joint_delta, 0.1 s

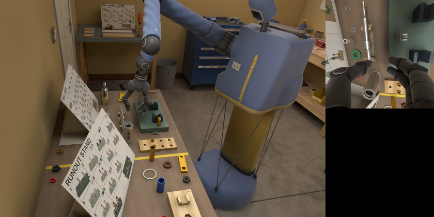R joints 122 28 -126 104 -65 14 12, 804 -172 128, 13 -5 -99, -86 49 -14, 42, tips 0 -33 177, 15 32 178, -15 31 178. Torso joints 599. Base. Camera 1386 780 845, -53 -65 -53, -80 59 8

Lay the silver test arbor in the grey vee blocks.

R484530497499495431423501t500500500i500500500m500500500 B500500500
